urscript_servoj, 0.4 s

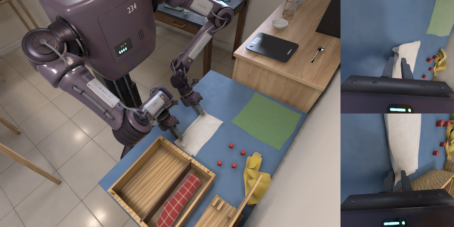R joints 54 -3 -129 91 -65 -75 105, 284 12 28, 61 0 -79, 79 0 61, 18. L joints 41 46 -135 109 58 -56 -19, 286 188 29, 61 0 -79, 79 -1 61, 18. Torso joints 865. Base. Camera 647 -332 901, -45 39 -80, 75 65 -10
servoj([0.9361, -0.0520, -2.2521, 1.5964, -1.1353, -1.3006, 1.8246]) # right
rq_move(213) # right
servoj([0.7184, 0.8080, -2.3597, 1.9003, 1.0097, -0.9829, -0.3396]) # left
rq_move(213) # left
set_torso([0.865])
set_base([0.000, 0.000, 0.0000])

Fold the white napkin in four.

servoj([0.7954, 0.1032, -1.9622, 1.7004, -1.3134, -1.3839, 1.7358]) # right
rq_move(193) # right
servoj([0.6540, 0.9709, -2.2043, 2.0686, 0.8723, -0.9944, -0.3811]) # left
rq_move(178) # left
set_torso([0.866])
set_base([0.000, 0.000, 0.0002])
